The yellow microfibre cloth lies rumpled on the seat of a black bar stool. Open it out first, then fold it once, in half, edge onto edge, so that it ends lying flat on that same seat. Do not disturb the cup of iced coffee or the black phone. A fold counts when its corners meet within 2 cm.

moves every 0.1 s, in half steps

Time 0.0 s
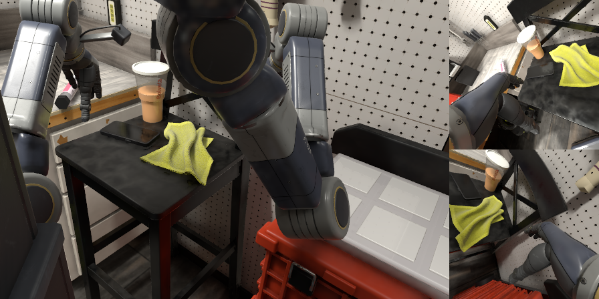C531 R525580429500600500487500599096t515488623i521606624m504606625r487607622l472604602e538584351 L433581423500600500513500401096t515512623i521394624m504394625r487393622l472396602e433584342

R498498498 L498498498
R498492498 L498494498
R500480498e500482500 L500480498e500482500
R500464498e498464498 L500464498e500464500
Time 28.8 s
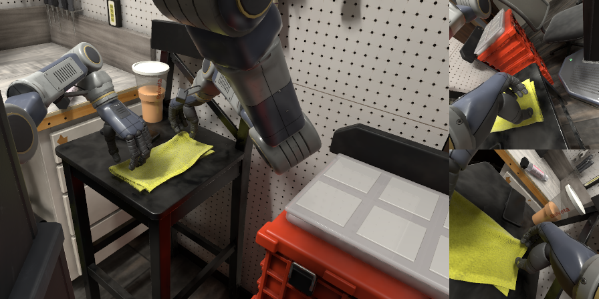C531 R480616463508599508421501561034t515523624i521571625m504571625r487572622l472574609e528568374 L449615421501600500411501546034t515478624i521429626m504428625r487428622l472427609e417569363

R501526496502500500500 L501528496500500502500
R501524496502500502500 L502524498
R501516496 L499518496
R499508496502500500500
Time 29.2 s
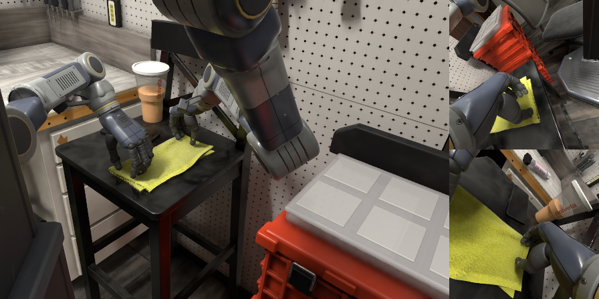C531 R481620462507599509421500561034t515523624i521571625m504571625r487572622l472574609e527569372 L450620421500600500411500546034t515478624i521429626m504428625r487428622l472427609e417570362

L500502498
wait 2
L498498498
hold
L498498498
L496498499
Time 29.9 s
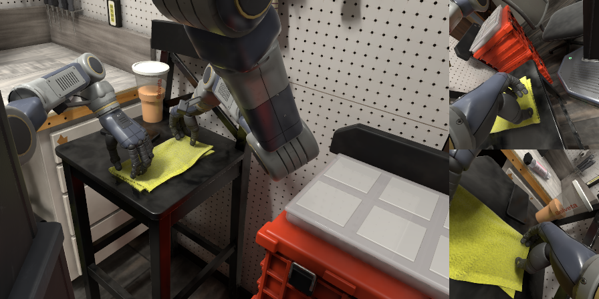C531 R480621462507599510421500561034t515523624i521571625m504571625r487572622l472574609e527569371 L450620421500600500411500546034t515478624i521429626m504428625r487428622l472427609e417570362

hold
hold
hold
R499484496 L501484496
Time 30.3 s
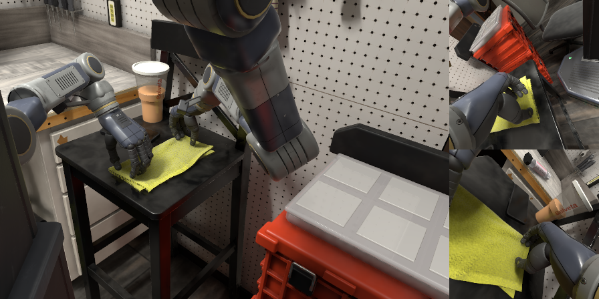C531 R480620462507599510421500561034t515523624i521571625m504571625r487572622l472574609e527569372 L449620421500600500411500546034t515478624i521429626m504428625r487428622l472427609e417570363

R501472496 L503472495
R507474495 L505474493502502500500
R511484492501500504500 L511484492502502502500
R525494488502500512500 L525496490503504508500
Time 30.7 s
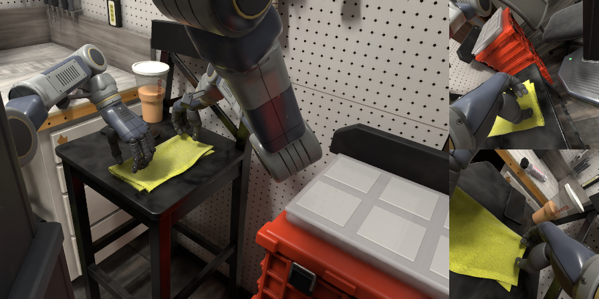C531 R483616461505599510421498561034t515523624i521571625m504571625r487572622l472574609e528569370 L452616420499600501412498547034t515478624i521429626m504428625r487428621l472427609e418570362

R538502484505502520500 L539504490508508511500
R548508483506502527500 L549508487510512513500
R550508483506502529500 L551508487510512515500
R540506486505502523500 L541506490508510513500
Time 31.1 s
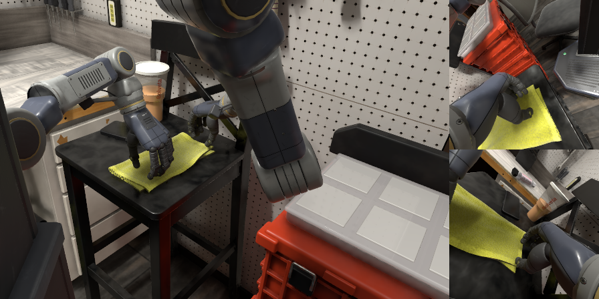C531 R493617458486598515424479562034t515523624i521571625m504571625r487572622l472574609e527573361 L462617418488599508417486554034t515478624i521429626m504428625r487428622l472427609e421569361

R527506490504500516500 L527504494505508509500
R513502494503500508500 L514502496
hold
hold
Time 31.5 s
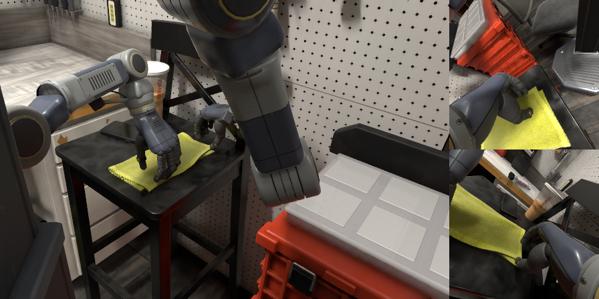C531 R495618458480597517426474562034t515523624i521571625m504571625r487572622l472574609e527574359 L465618418486598510419482556034t515478624i521429626m504428625r487428622l472427609e423567361

hold
hold
hold
L500500498
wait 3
R498502498 L500502498
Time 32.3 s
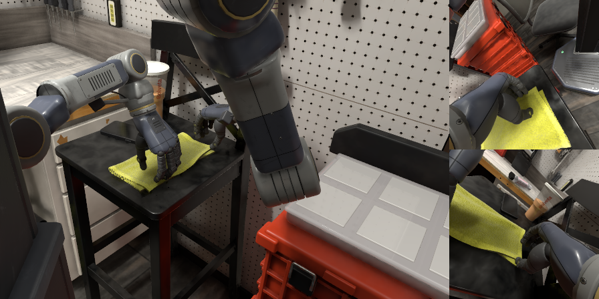C531 R495618458480597516426474562034t515523624i521571625m504571625r487572622l472574609e527574359 L465618418486598510419483556034t515478624i521429626m504428625r487428621l472427609e423568361

R498508498 L500506498
R496512499e505496503 L500510498
R496512499 L498512498
R500510498 L498512498
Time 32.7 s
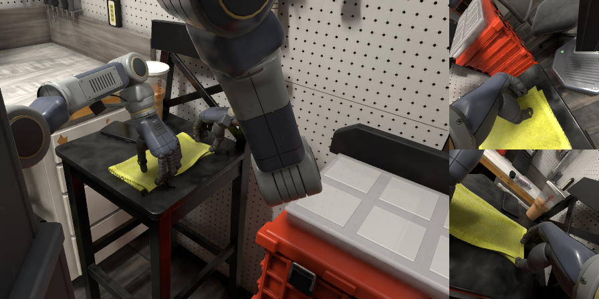C531 R495621458480597516426474562034t515523624i521571625m504571625r487572622l472574609e527573359 L465620418486598510419483556034t515478624i521429626m504428625r487428622l472427609e423567361

L498508498
R498504498 L498504498
L497502496i499499500
Rt500498500 L493502495
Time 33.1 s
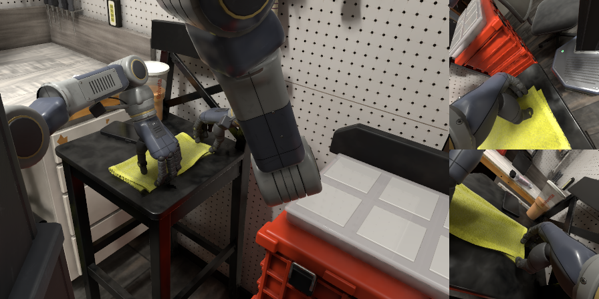C531 R495621458481597517426474562033t515523624i521571625m504571625r487572622l472574609e527573359 L465621418486599510419483556033t515478624i521430625m504429625r487428622l472427609e423567361

L491502491i500498500
R498502498 L488502490i500498500
Rt500498501 L486502490
L488502490
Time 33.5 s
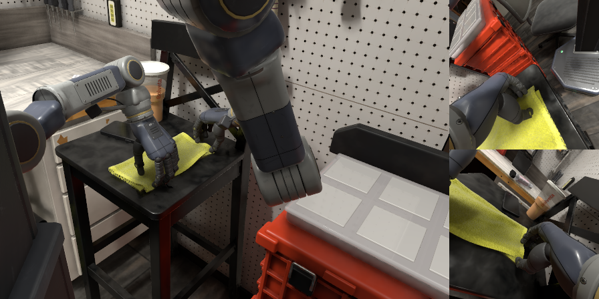C531 R495621458481597516426475562034t515523624i521571625m504571625r487572622l472574609e527573359 L463621416486599510419483556034t515478624i520429625m504429625r487428621l472427609e421569360

L491502491
hold
Rt500498500 Li501499501
hold
hold
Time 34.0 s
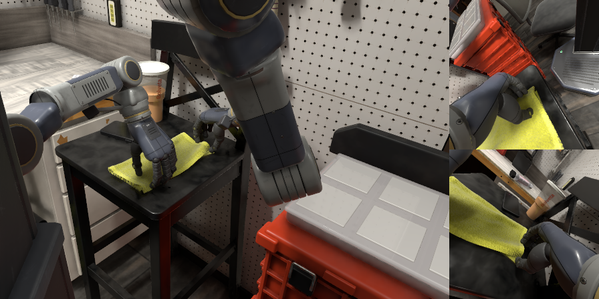C531 R495621458481597516426475562034t515523624i521571625m504571625r487572622l472574609e527573359 L462621416486599510419483556034t515478624i521429626m504429625r487428622l472427609e421570359

R499498496t500497500 L493500497
R499492496 L492498497i501498500
R501482494 L492492499m501500500e506498499
R503472490 L494484501
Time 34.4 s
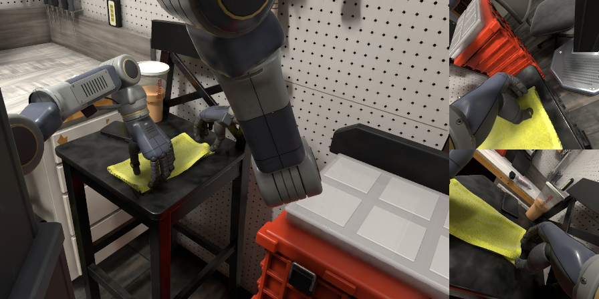C531 R495619457480597516426475562036t515520624i521571625m504571625r487572622l472574609e527573359 L461620416486599510419483556035t515478624i522427626m504428625r487428621l472427609e421570359

R502464484t500501500 L496472501
R497462482t500502500 L494464501i499501500m499500500
R496468486 L494462501
R495474491 L496468501
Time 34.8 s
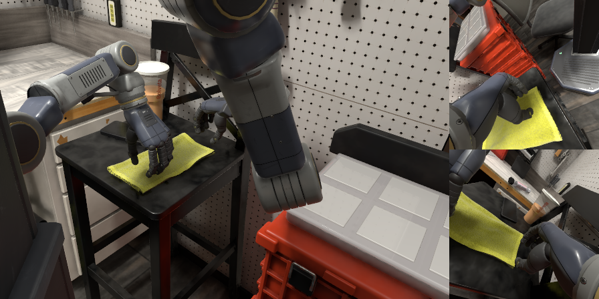C531 R495611454480597517426474562035t515522624i521571625m504571625r487572622l472574609e527574356 L460613416486598510419483556035t515478624i521428626m504428625r487428622l472427609e422569359

R497484494 L498482500i500501500
hold
hold
R500484488500506500500t500498500i500502500m500502500r500502500l500502500 L485486494499496496500t500502500i500498500m500498500r500498500l500497500
